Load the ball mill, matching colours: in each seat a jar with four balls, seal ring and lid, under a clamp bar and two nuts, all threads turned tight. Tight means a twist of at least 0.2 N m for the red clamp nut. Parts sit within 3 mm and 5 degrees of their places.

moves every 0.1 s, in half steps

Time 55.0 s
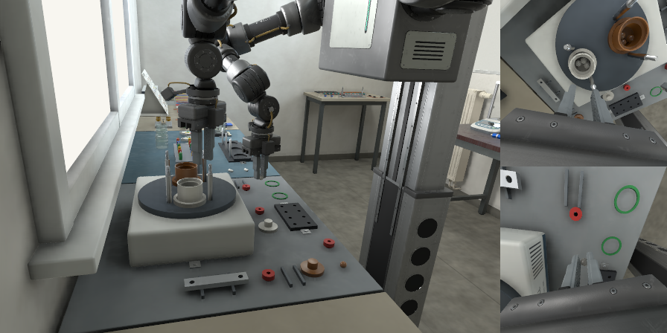C519 R512590500500600500583500556013e473496539 L477557436499600500551500586029e501461385

R446448414500484500500 L591534474
R448450418500484500500e491438440 L592544474
R445448417500482500500e494438443 L593548476
R448450418499484503500 L591548474499502498500
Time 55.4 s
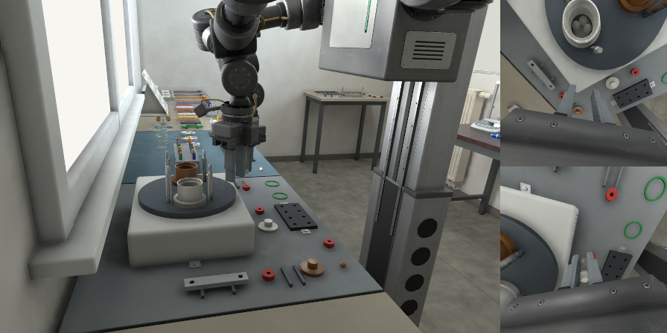C519 R499578480501600500574499567013e471483527 L498566429499600500551500586029e504467376

R448450418498484501500 L592548474
R448450418500484500500 L591548474
R446450419500484500500 L592548474
R447450416499484503500 L592550474
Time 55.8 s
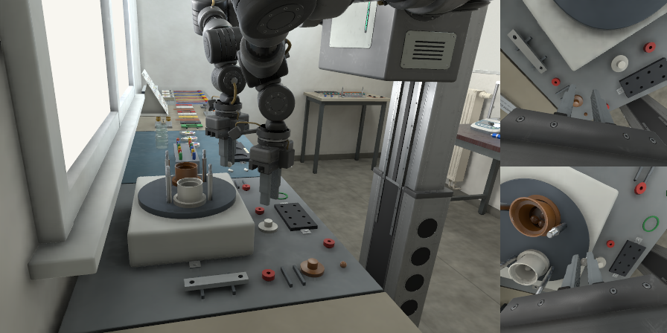C519 R488567463500600500566499575013e472473515 L518576424500600500552500585029e508478371

R448456418499484503500 L591548474
R448470420500484500500 L591548476e527560485
R450486424500486500500 L593548476e542574474
R458502436498488501500 L589548475e560584463
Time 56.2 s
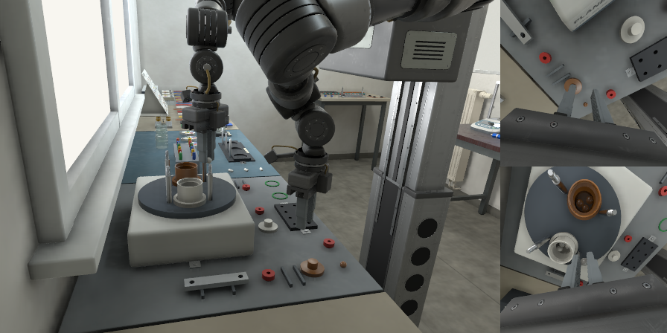C519 R477561446501600500557499582013e477468501 L537586418500600500552500585029e515492366

R465510446499490503500 L591548474e565580462
R477518463501492502500 L578542476e563564467
R484520476 L566534482e570562464
R491514490498498501500 L549526488
